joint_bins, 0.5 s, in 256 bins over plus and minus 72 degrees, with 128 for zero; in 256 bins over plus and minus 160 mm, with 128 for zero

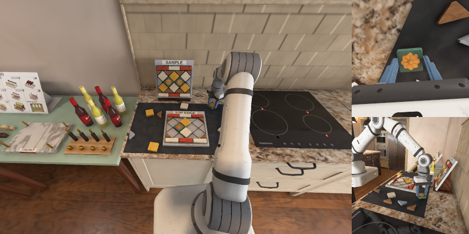R joints 15 48 81 0 51 48, 675 -163 953, 0 0 -100, -89 -45 0, 49. Torso joints 574. Base. Camera 3 143 1603, 66 -5 -75, -8 -100 0

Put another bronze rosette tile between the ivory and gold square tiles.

120 108 161 128 114 128 91 128 128 128 128
